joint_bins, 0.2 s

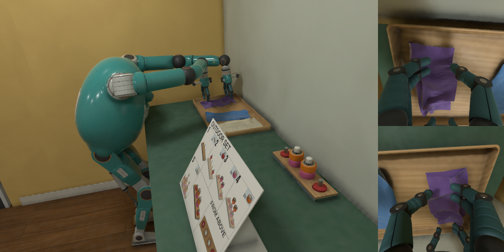R joints 111 8 -73 54 82 -84 -22, 532 159 65, 10 6 -99, -2 100 6, 34, tips 0 -25 145, 12 25 146, -12 26 146. L joints 99 38 -63 47 -102 84 -59, 691 175 57, 12 -3 -99, 2 -100 3, 37, tips 0 26 145, 12 -27 146, -12 -28 147. Torso joints 420. Base. Camera 196 -1453 667, 11 89 -43, 98 -16 -9

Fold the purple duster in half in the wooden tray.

127 124 128 118 129 128 122 60 128 127 129 128 129 129 128 129 129 131 122 121 122 119 126 129 66 128 128 128 128 128 128 128 128 128 128 128 128 128
